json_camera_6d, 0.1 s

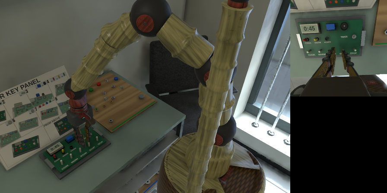R -259 186 1133, -3 78 63, 69 -44 57, 21. Base. Camera 946, 2 -78 -63
{"arm": {"position": [-0.259, 0.186, 1.133], "rotation": [-0.720, -0.449, 0.530, 0.694, -0.437, 0.572], "gripper": 0.021}, "base": [0.000, 0.000, 0.000]}

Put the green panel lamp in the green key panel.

{"arm": {"position": [-0.216, 0.169, 1.156], "rotation": [-0.720, -0.446, 0.532, 0.694, -0.443, 0.568], "gripper": 0.021}, "base": [0.000, 0.000, 0.000]}
